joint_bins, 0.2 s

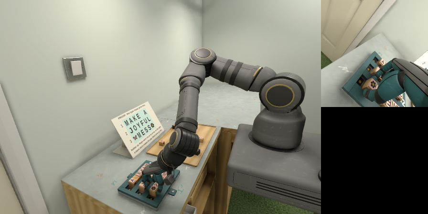R joints 11 67 61 124 58 -69 -57, 382 250 34, -1 1 -100, 100 0 -1, 12, tips 13 23 104, 13 58 105, 5 37 52. Torso joints 573. Base. Camera 126 595 452, 49 -81 -31, -87 -49 -7

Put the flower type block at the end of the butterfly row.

129 130 129 128 127 126 127 47 128 127 128 128 130 128 128 128 128 128 128 128 128
